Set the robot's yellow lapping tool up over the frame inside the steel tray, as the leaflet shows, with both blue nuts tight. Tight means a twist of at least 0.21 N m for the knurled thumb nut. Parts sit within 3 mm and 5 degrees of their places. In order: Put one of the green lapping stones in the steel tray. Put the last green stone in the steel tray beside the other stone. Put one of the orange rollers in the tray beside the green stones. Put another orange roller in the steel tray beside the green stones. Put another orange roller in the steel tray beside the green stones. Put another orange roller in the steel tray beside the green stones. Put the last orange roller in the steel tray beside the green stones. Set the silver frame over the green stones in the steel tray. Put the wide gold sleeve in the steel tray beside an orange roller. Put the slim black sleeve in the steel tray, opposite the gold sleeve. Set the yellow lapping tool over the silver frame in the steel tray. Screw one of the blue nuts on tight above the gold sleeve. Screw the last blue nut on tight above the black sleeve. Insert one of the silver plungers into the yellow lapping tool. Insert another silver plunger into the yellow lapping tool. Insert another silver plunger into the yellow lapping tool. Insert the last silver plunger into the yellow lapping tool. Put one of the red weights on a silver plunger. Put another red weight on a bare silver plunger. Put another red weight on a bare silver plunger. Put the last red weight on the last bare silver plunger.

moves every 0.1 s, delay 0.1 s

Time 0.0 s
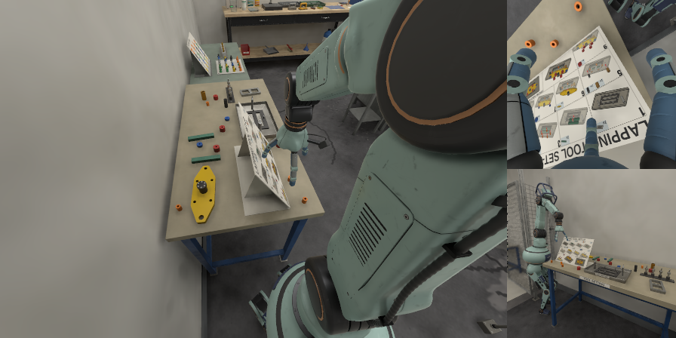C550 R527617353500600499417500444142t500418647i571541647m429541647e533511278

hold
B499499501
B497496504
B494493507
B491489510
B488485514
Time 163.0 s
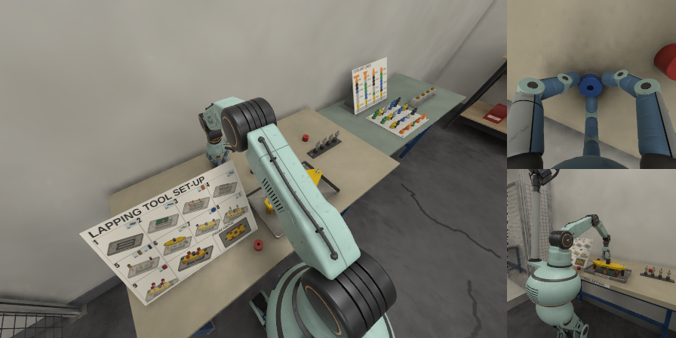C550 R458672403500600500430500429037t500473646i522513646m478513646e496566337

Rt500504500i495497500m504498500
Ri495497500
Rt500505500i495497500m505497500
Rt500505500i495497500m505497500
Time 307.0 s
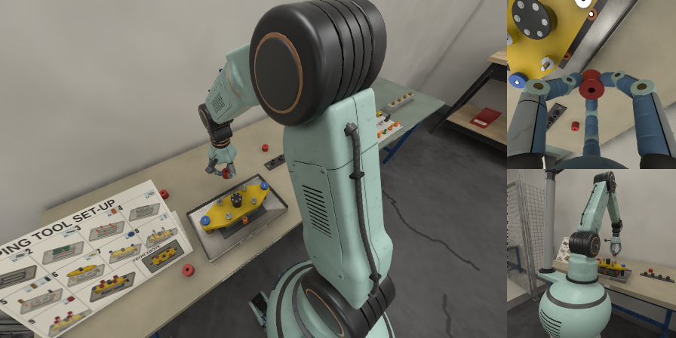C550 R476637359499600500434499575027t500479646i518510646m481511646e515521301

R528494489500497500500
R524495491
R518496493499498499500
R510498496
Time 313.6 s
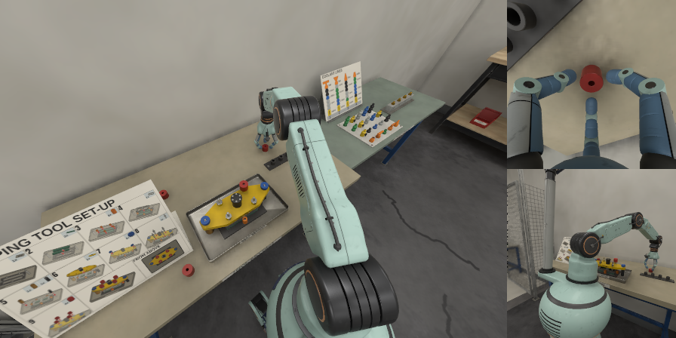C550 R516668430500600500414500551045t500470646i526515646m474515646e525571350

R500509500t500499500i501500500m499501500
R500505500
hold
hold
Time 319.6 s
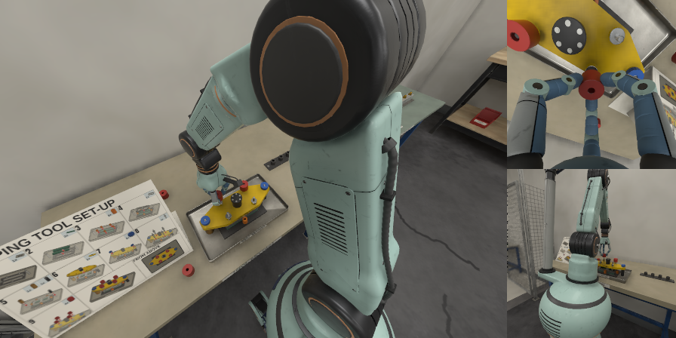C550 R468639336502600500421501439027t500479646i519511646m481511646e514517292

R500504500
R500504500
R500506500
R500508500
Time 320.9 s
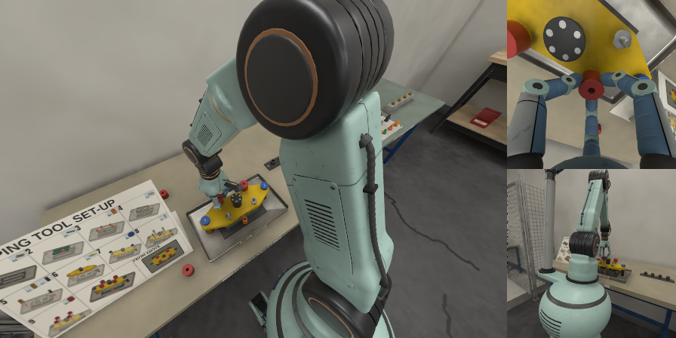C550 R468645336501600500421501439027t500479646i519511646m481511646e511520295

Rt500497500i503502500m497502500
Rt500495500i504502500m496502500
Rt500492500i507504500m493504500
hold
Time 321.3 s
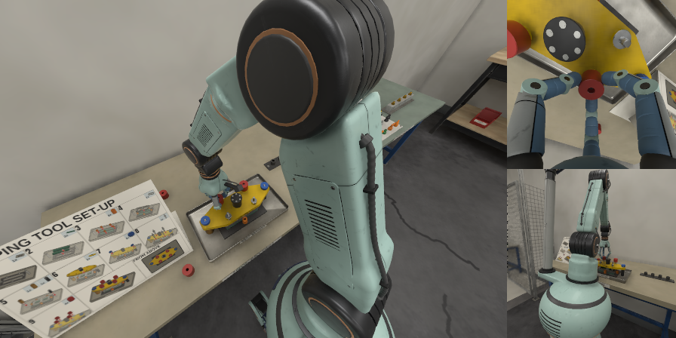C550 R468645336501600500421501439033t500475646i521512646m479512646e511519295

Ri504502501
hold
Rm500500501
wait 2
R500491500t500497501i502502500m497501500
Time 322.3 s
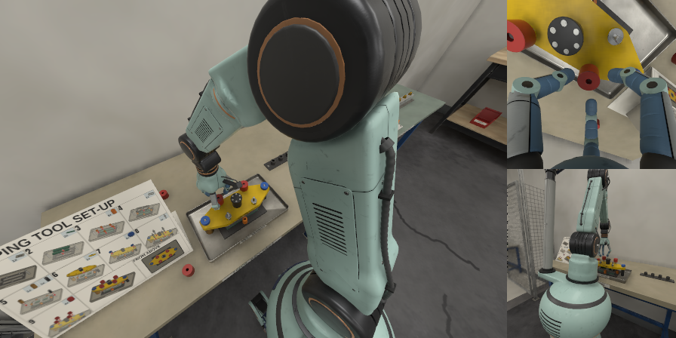C550 R467639334501600501421501438051t500466647i529517647m471517647e514517291

R481494457500491500500
R480497454500490500500
R479499453499489500500
R479501452498489501500
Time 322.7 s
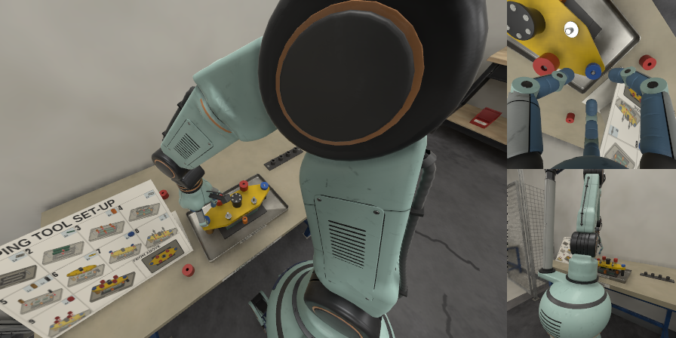C550 R460635319502600501429502430052t500466647i529517647m471517647e515515284

R479504453499489501500
R481512455499489501500
R482521459499489500500
R485530467499490500500
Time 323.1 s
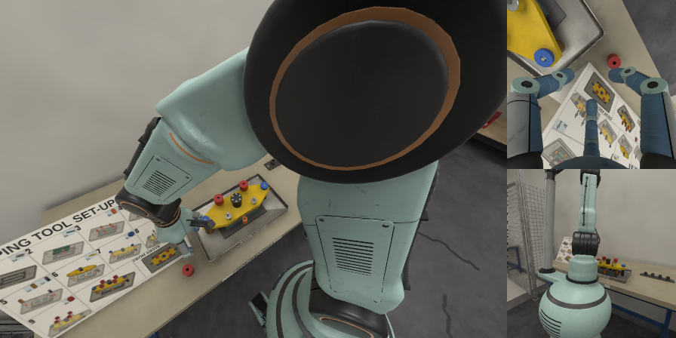C550 R450638296501600501443501418052t500466647i529517647m471517647e511515280

R490537477498491501500
R495539487498492501500
R497535494499493501500
R499529498500495501500
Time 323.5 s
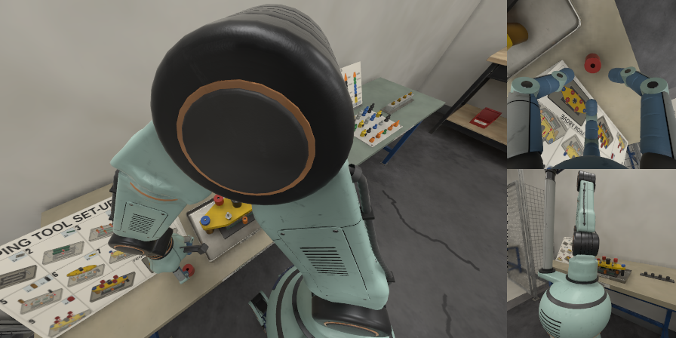C550 R445652285501600500456500410052t500466647i529517647m471517647e498521280

R500523499500496501500
R501513500
hold
R500500500
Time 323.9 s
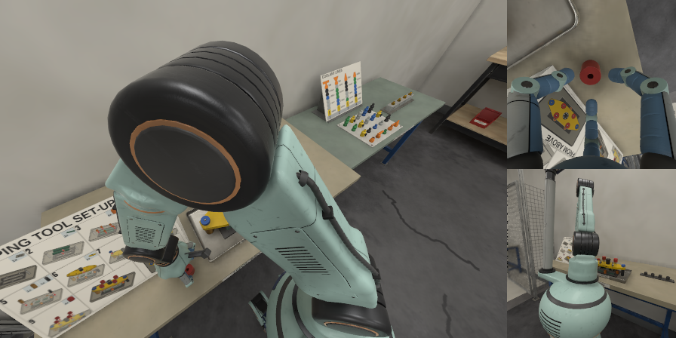C550 R445662284500600499461500408052t500466647i529517647m471517647e491525281

hold
R500501500t500501500i499499500m501499500
R500506501t500505499i494496498m506497498
R500512501t500503500i497498500m503498500
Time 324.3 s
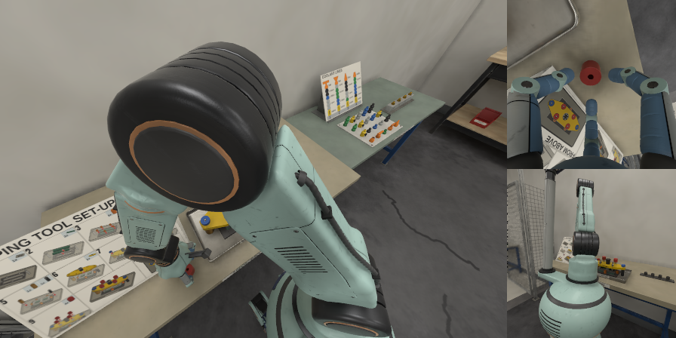C550 R445663284500600499461500408051t500466647i529517647m471517647e490526281

R500514500501500500500t500505499i493496498m506496498
R500514500t500499500i501500500m499500500
R500511500t500500501i501501500m499501500
R500509500t500499500
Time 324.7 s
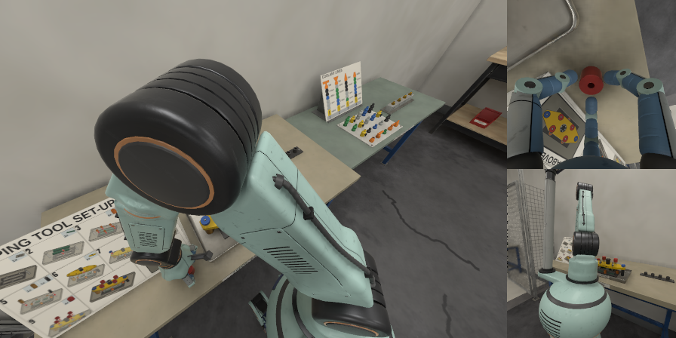C550 R445669285500600500461500408042t500470646i524514646m475514645e486529282

Rm499501501
hold
R500500500
hold
Rt500504500i497498500m504497500
hold
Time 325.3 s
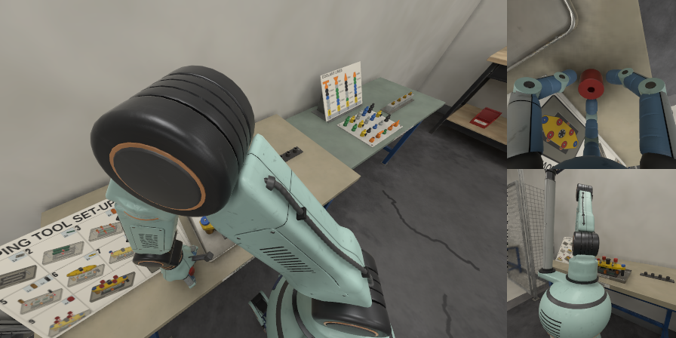C550 R445671285500600500461500408045t500470646i526515646m474515647e484530282

Rm504497500
Rt500504500i497498500m504498500
Rt500504500i497498500m504498500
Rm504498500
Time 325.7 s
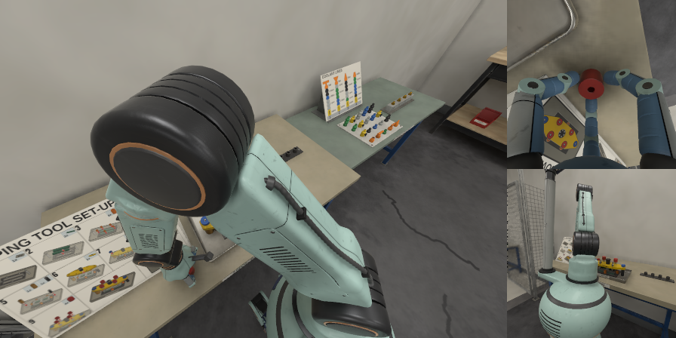C550 R445671285500600500461500408036t500474646i523513646m478512647e484530282

Rt500504500i497498500m504498500
Rt500499501i497498501m501500500
Rt500499500i497498500
Rt500503499i498499499m505497498
Rt500508497i492495496m511494495
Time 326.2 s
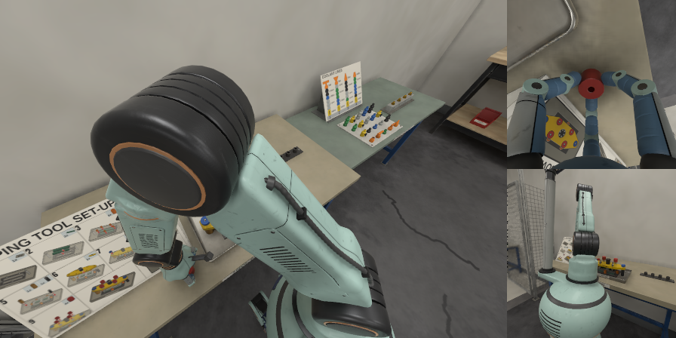C550 R445671284500600500461500408031t500476647i519511647m480512647e484530282

Ri492495496
Rt500509497i490494495m512493495
Ri489494495m512493495
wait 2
R500491500500499500500
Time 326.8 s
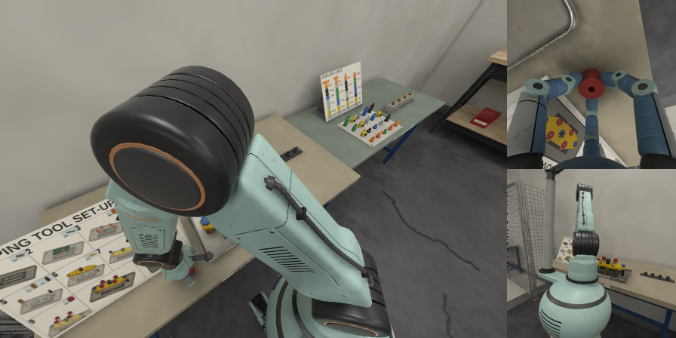C550 R445671285500600500461500408028t500478646i519511646m482511647e484530282

R501481500500498500500
R502472502500496500500
R503465504500493500500t500509496i488494495m512492494
R507460509500491500500t500511496i487493494m514491493
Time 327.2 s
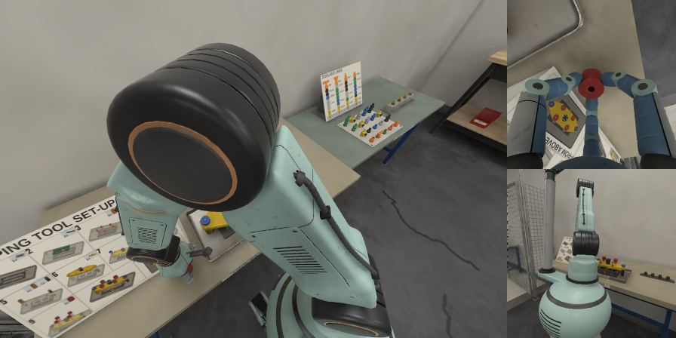C550 R446661285500600500466500406028t500478646i519511646m482511647e490526281

R513458515500489499500t500512495i485492493m515491492
R519461523500488499500t500513494i485492492m516490491
R525468531500487500500
R529478535500487499500
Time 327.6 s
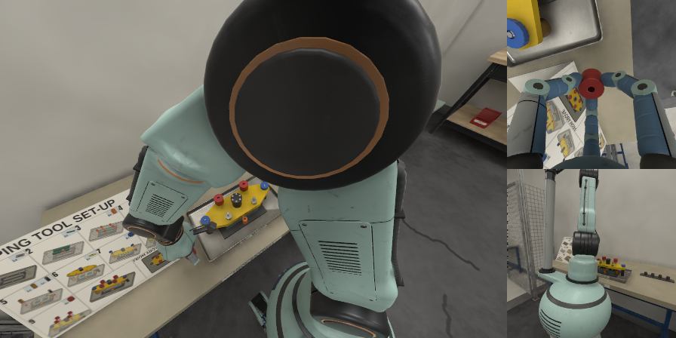C550 R452644293500600500483500402027t500478646i518511646m482511646e507517280

R530484537500488499500
R529488537501489499500
R529490534501489499500
R525492530501491499500
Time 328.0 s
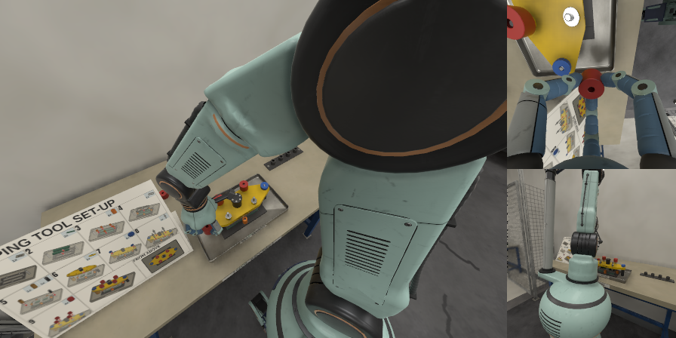C550 R464638307500600499499499400027t500478646i518511646m482511646e519513280

R521493526501493500500
R517495522501495500500
R514496517501496499500
R508497509
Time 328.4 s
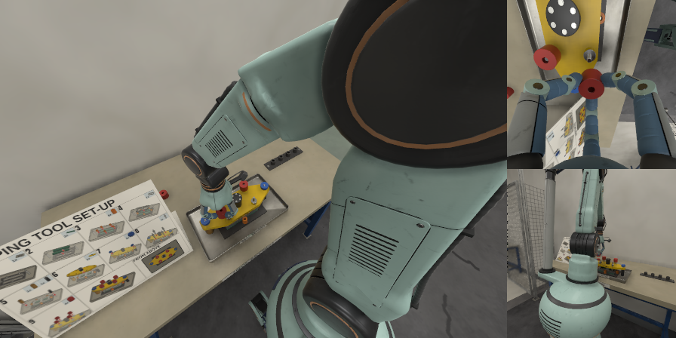C550 R474634319499600500511500401027t500478646i518511646m482511646e524512280

R502499503
hold
Ri486491493m517491491
R500500501
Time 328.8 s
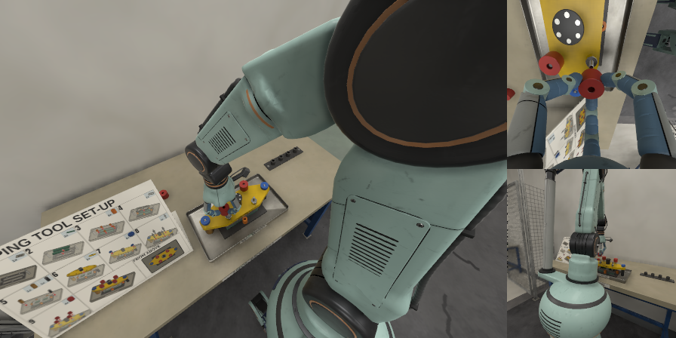C550 R476634321500600500512500401027t500478646i518511646m482511646e525512280

R503504503
R505508504
R504509503
R502509502
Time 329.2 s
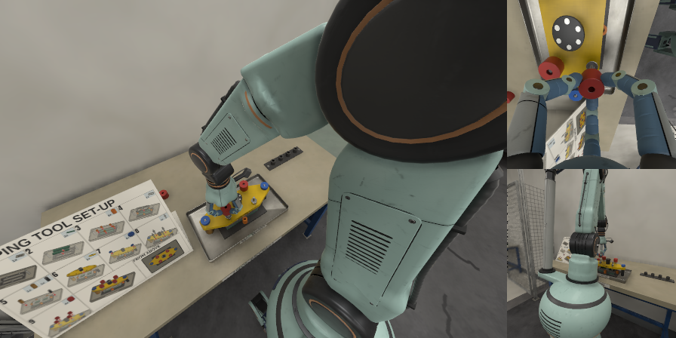C550 R477637322500600500512500401027t500479646i519511646m482511646e524512281

R500507501
R500504500
R500503500
R500504500
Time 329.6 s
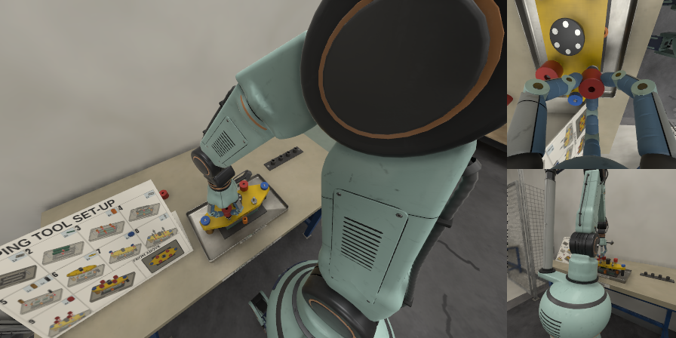C550 R477639322500600500512500401027t500479646i519511646m482511646e522513283

R500505499
R501506499
R501508500
R500509500
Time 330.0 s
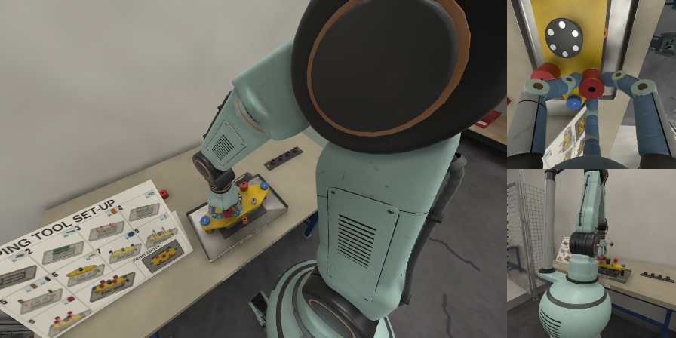C550 R477642322500600500512500401027t500479646i519511646m482511646e521514284

R500508500
R500505500
hold
hold
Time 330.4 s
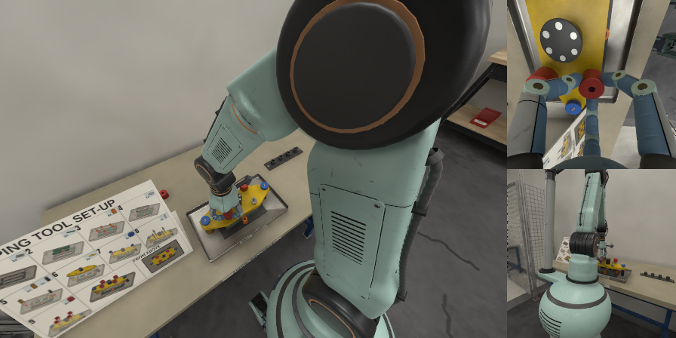C550 R477645322500600500512500401027t500479646i519511646m482511646e519515286

R500500500t500509496i488494495m512492494
Rt500503499i496498499m504497499
Rt500499500i501500500m499501500
Rt500497500i503502500m497502500
Rt500495500i504502500m496503500
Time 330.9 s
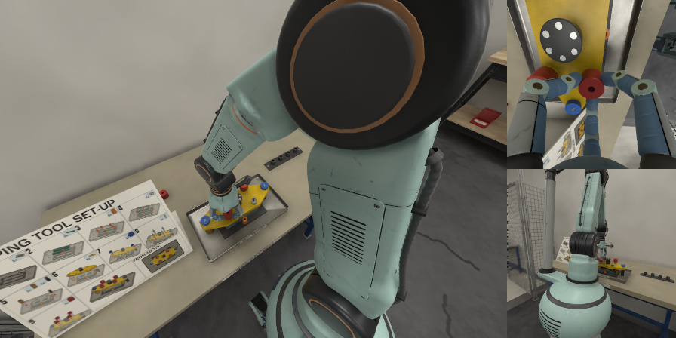C550 R477645322500600500512500401029t500477646i520511647m481512647e519515286

Rt500492500i507504500m492504500
hold
Rt500496500i504502500m495502500
Rt500499500m498500500
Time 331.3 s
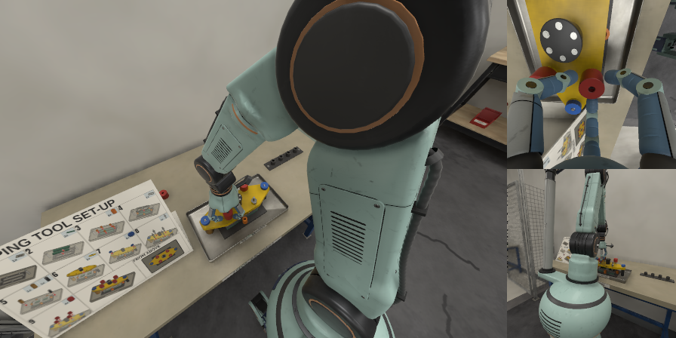C550 R477645322500600500512500401041t500471646i524514647m476515647e519515286

hold
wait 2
R500491500t500497500i502502500m498501500
R499482501
R493480509500503500500
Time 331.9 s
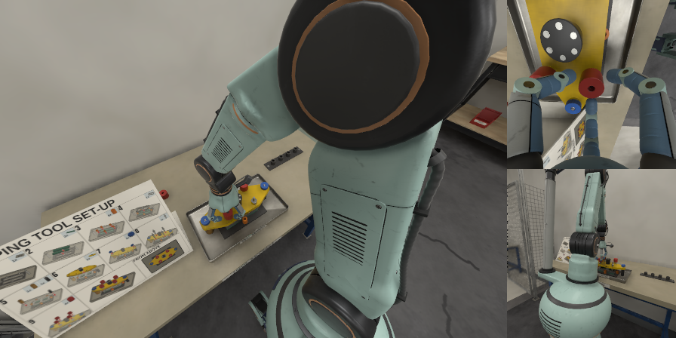C550 R477645322500600500512500401047t500469647i527515647m473515647e520514285

R484482520499506500500
R475488529499508500500i501500500
R469493533500510500500
R465497533500511500500
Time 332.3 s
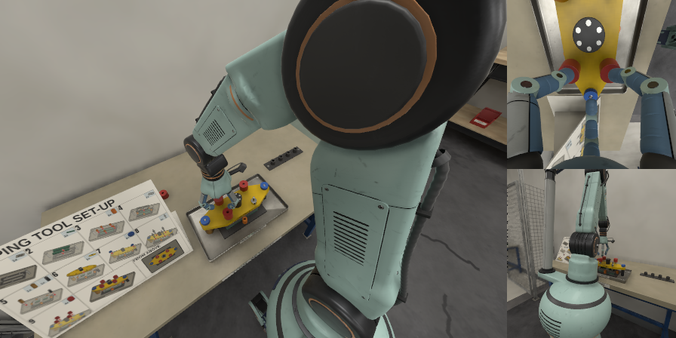C550 R470636330500600500504500400052t500466647i529517647m471517647e518515287

R463499532499512500500
R460500529499513501500
R457500527500513501500
R456500524500513500500
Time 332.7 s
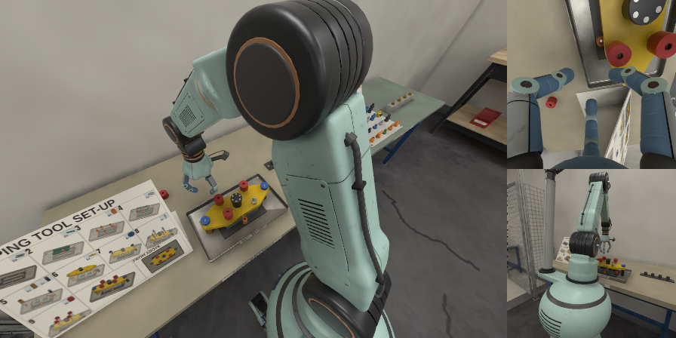C550 R454635344500600498486498401052t500466647i529517647m471517647e507522297

R455500521500514500500
R453500517500514501500
R453500513500513501500
R452502511500514501500
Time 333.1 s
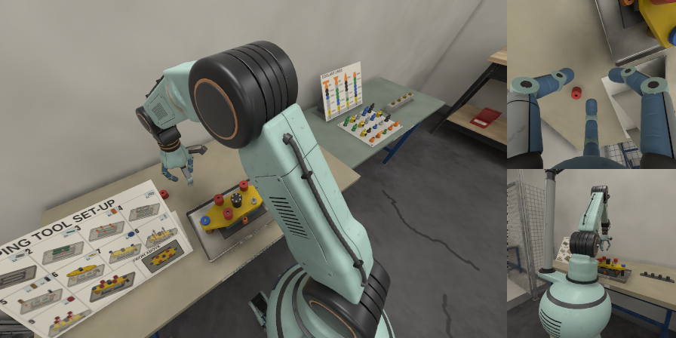C550 R434635354500600497466498406052t500466647i529517647m471517647e494533305

R452506508500513501500
R454514505500513501500
R457522502500513501500
R467531501500511501500
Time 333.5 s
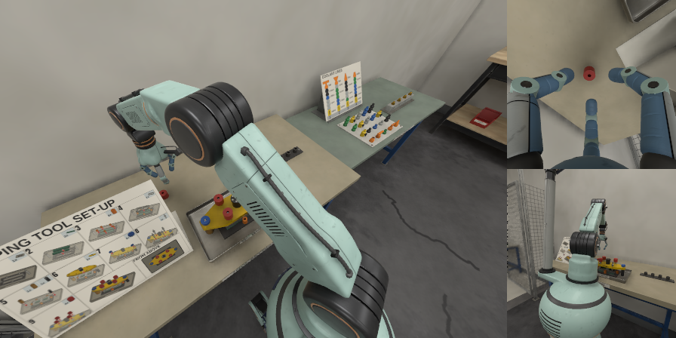C550 R413638358500600497447497415052t500466647i529517647m471517647e480548311

R476536500500510502500
R487535500500509502500
R494533499500507501500
R498529499500506501500
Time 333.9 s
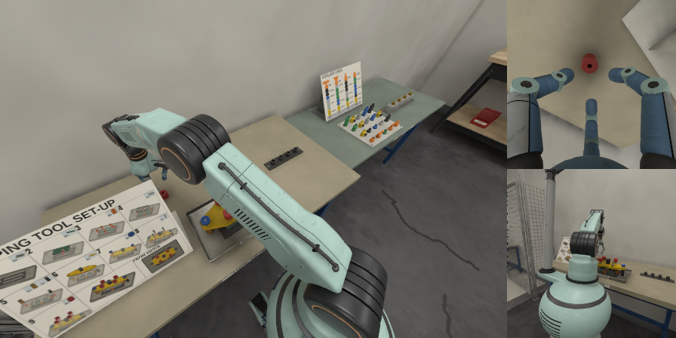C550 R403651358499600497435497424052t500466647i529517647m471517647e472563313

R499523500500504501500
R500512501500502500500
R501504500500501500500
hold
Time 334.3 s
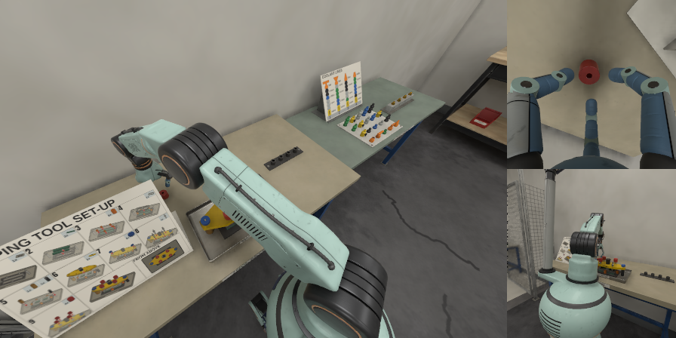C550 R402663358498600497429496429052t500466647i529517647m471517647e470568314

hold
R500506501t500504500i497498500m502499500
R500513502t500504499i495497498m505497498
R501515502501500499500t500503500i497499500m502499500
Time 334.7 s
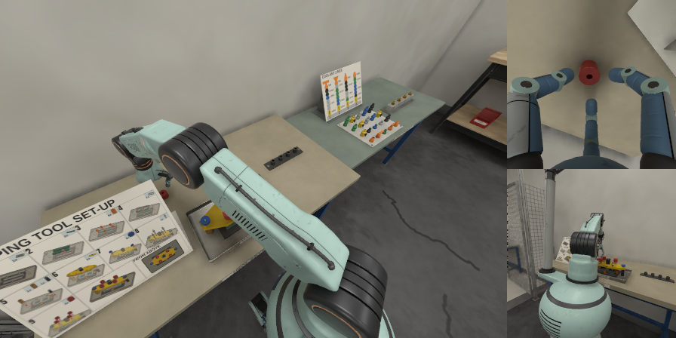C550 R402663358498600497429496430051t500466647i529517647m471516647e470568314

R501513501t500504499i494497498m507496498
R500511499500500500500t500499501i501501501m499500501
R500509500t500500501i501500501
Rm497502501
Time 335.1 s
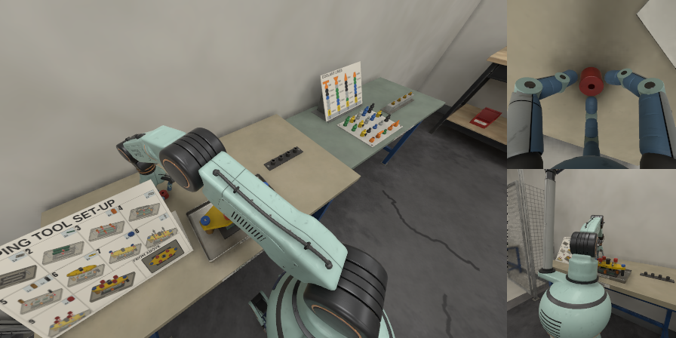C550 R402669358498600497429497430041t500471646i524514645m476514646e469571315

R500501500
hold
hold
Rt500506500i495497500m505497500
hold
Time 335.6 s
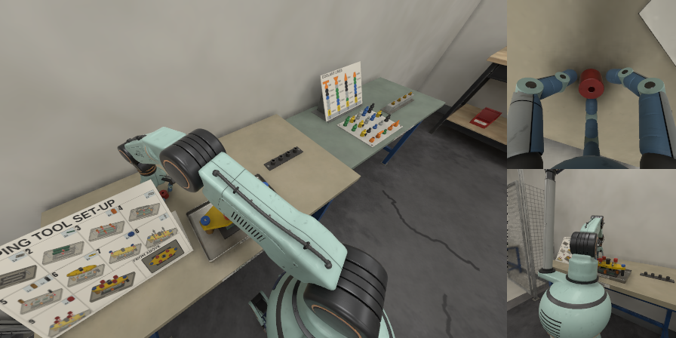C550 R402671358498600497429497430045t500470647i526515647m473515647e469572315

Rt500506500i495497500
Rt500506500i495497500m505497500
Rt500506500i495497500m505497500
Rt500501500i495497500m505497500
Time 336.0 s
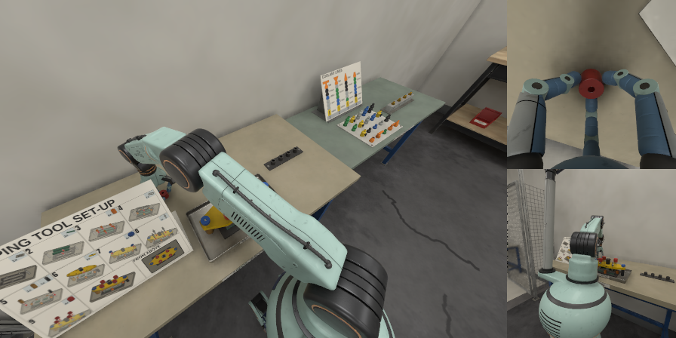C550 R402671358498600497429497430034t500476647i522512647m478513647e469572315

Rt500503499i498499499m502499499
Rt500508496i492496496m508495496
Rt500514494i486492492m514492492
Rt500516493i483490491m517490491
hold
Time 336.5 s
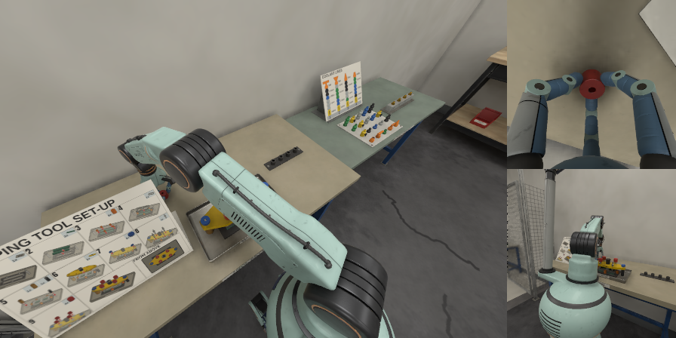C550 R402671358498600497429497430028t500478647i519511647m480511647e469572315

Rt500514494
hold
hold
R500491500500501500500t500511495i486493493m514491493
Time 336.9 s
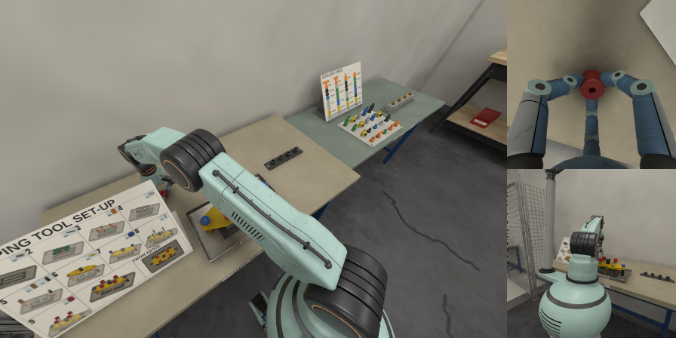C550 R402671358498600497429497430027t500480647i519510646m481512646e469572315

R500481500500503500500t500509496i488494494m511492494
R500471500500505500500
R502465500500507500500t500510496i487494494m512491494
R506458499500510500500t500512495i486493493m514491493
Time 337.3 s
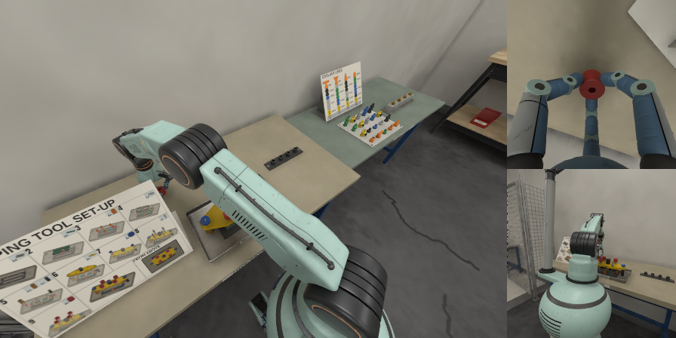C550 R402661358498600497425497434027t500479647i518510646m480511646e470568314

R512454498500512500500t500513494i484492492m516490491
R521455496500513500500t500514494i484491492m517490491
R530461494499514500500
R539470493499515500500
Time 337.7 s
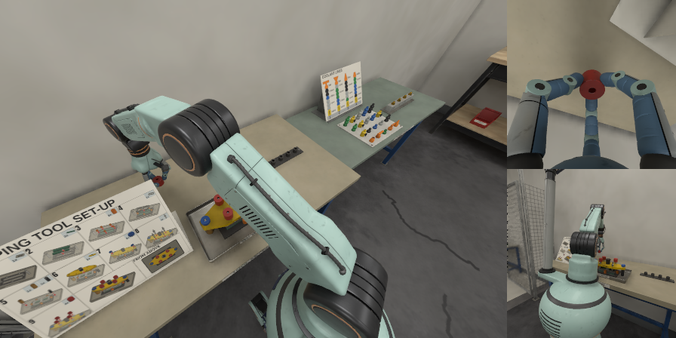C550 R409643357497600498414497449027t500480647i518510646m481511646e477553311

R546479492500515500500
R548489491500515499500
R550494491499516499500
R551498491499516499500
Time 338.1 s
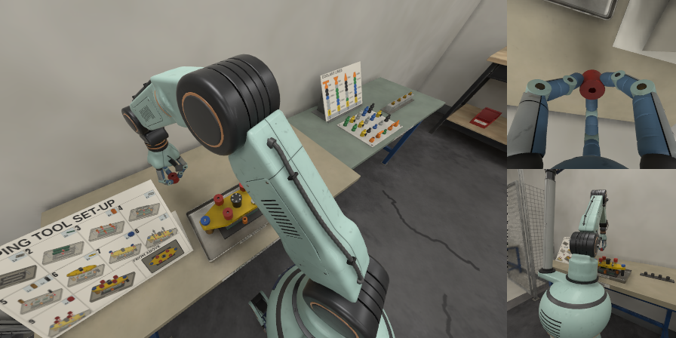C550 R429635353497600499405496470027t500480647i518510646m481511646e491535306

R551499491499515499500
R550499491499515500500
R550499491500516500500
R550499491500515499500
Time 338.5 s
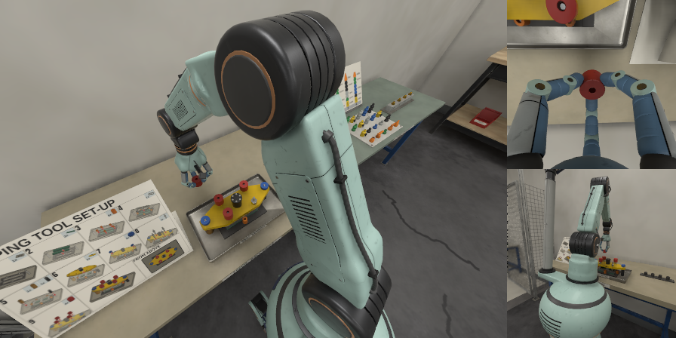C550 R451634349496600499400496494027t500480647i518510646m481511646e505524300

R551499491499515499500
R551499491499515499500
R550499491500514499500
R546499492500513499500
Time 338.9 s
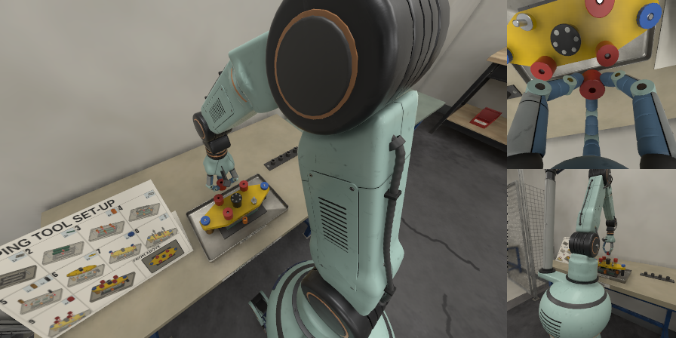C550 R474634345496600500402496517027t500480647i518510646m481511646e517517293

R543499492500511499500t500513494i483492492m516489491
R539499493500509499500
R534499494499508499500
R526500496499506499500
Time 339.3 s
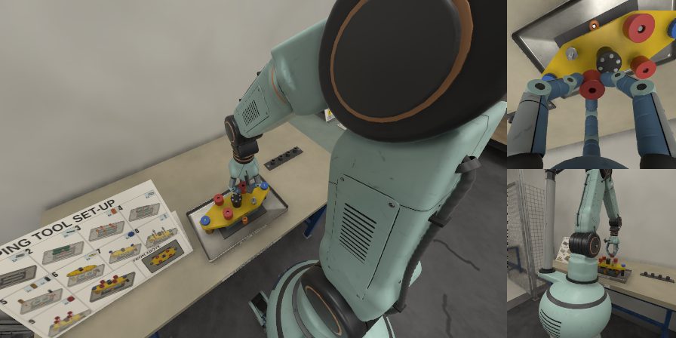C550 R491634341496600501405496532027t500480647i518511646m481511646e526513285

R520500497500505499500
R511499498
hold
hold
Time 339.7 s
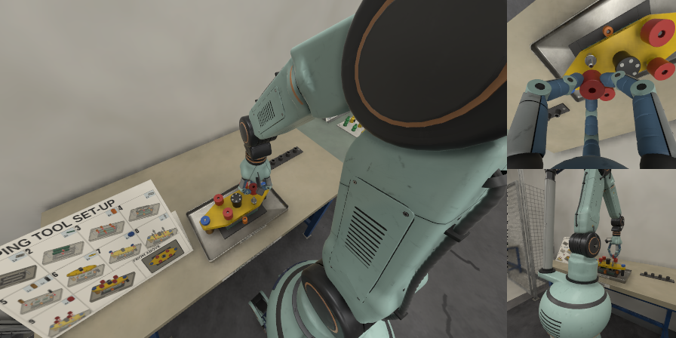C550 R500634340496600501408496539027t500480647i518511646m481511646e529512282

hold
R501504495499500499500
R501508491499500498500
R500510493
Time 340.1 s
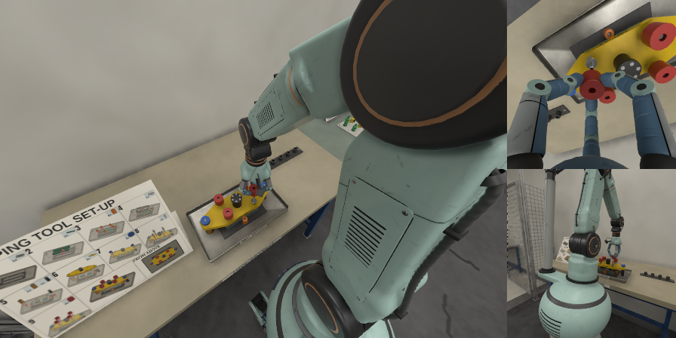C550 R500635339497600500408498539027t500480647i518511646m480511646e529512282

R500509497
R501506499
R500504499
R500503500
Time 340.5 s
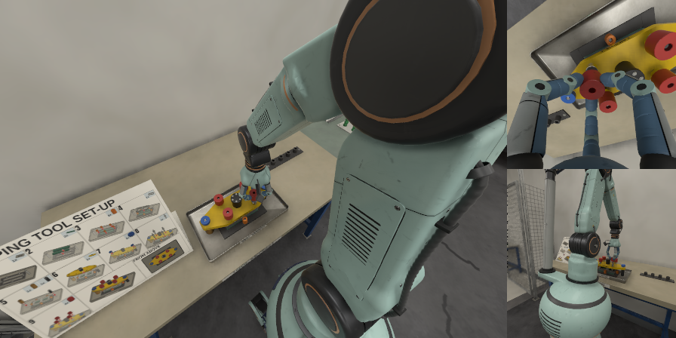C550 R500639337499600500408499539027t500480647i518511646m480511646e528512284

R500504500
R500505500
R500506500
R500508501
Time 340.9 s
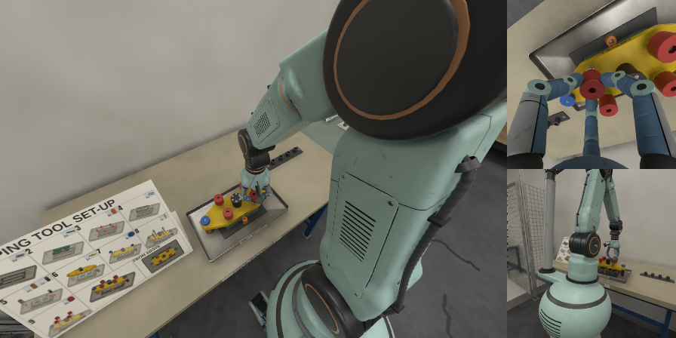C550 R500641337499600499408499539027t500480647i518511646m480511646e527513285

R500509501
R500507500
R500505500
hold
